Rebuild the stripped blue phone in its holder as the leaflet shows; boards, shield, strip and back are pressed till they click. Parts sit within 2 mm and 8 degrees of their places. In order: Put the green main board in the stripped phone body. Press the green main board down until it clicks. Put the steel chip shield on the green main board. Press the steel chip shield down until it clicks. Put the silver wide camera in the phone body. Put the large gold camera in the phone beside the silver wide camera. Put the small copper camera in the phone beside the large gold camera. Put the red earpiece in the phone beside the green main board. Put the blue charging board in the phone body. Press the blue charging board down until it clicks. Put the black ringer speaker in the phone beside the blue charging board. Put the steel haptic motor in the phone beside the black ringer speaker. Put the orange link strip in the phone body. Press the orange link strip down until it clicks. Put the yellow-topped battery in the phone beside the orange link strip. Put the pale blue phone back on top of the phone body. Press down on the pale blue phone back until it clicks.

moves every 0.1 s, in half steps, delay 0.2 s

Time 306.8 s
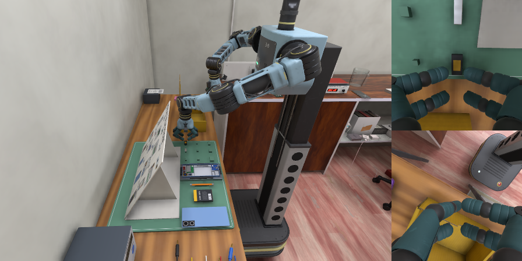C533 R532634554512599508555500416000t501500633i519513606m481513605r481488605e568558609 L489663482500600500400500494016t519515609i519483608m481483608r481516609e527577423

L503502499t500501501i500500501m500500501r500501501
L502508501
L502514501
L502516501
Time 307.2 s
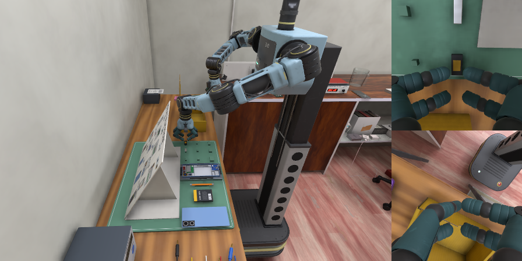C533 R532634554512599508555500416000t501500633i519513606m481513605r481488605e568558609 L488664482500600500400500494014t519515609i519485609m481485609r481515609e527577423

L502516501
L503512499
L503508499
hold
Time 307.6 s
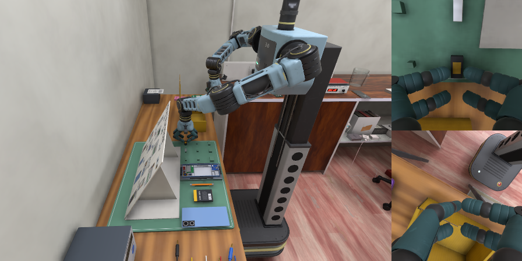C533 R532634554512599508555500416000t501500633i519513606m481513605r481488605e568558609 L488667482500600500400500494014t519515609i519485609m481485609r481516609e528578425

hold
hold
Lt500495500i500505500m500505500r500495500
hold
Lt500495500i500505500m500505500r500495500
